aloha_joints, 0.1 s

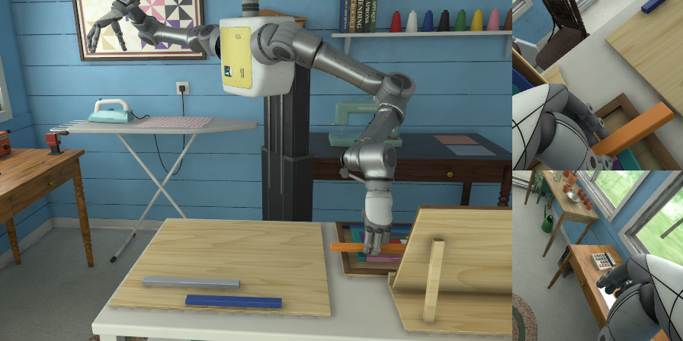R joints 51 85 -12 118 -97 94 -137, 496 -329 548, 0 0 -100, 100 0 0, 104, tips 9 -10 133, 25 112 135, 7 113 135, -11 113 131. L joints -47 51 19 101 46 -50 41, 152 728 57, -17 -22 -96, -60 -75 27, 18, tips 16 -33 134, 26 -68 136, 7 -68 135, -11 -45 66. Torso joints 868. Base. Camera 948 1423 604, -51 -80 -31, -84 54 -2
[-0.824, 0.891, 0.336, 1.760, 0.803, -0.877, 0.715, 0.18, 0.016, -0.033, 0.134, 0.026, -0.068, 0.136, 0.007, -0.068, 0.135, -0.011, -0.045, 0.066, 0.889, 1.490, -0.212, 2.058, -1.691, 1.638, -2.393, 1.00, 0.009, -0.010, 0.133, 0.025, 0.112, 0.135, 0.007, 0.113, 0.135, -0.011, 0.113, 0.131, 0.868, 0.000, 0.000, 0.000]

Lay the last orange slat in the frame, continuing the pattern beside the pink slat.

[-0.817, 0.950, 0.339, 1.603, 0.956, -0.813, 0.571, 0.04, 0.016, -0.038, 0.133, 0.025, -0.065, 0.135, 0.007, -0.066, 0.135, -0.011, -0.045, 0.066, 0.890, 1.489, -0.213, 2.057, -1.691, 1.639, -2.393, 1.00, 0.009, -0.010, 0.133, 0.025, 0.112, 0.135, 0.007, 0.113, 0.135, -0.011, 0.113, 0.131, 0.868, 0.000, 0.000, 0.000]
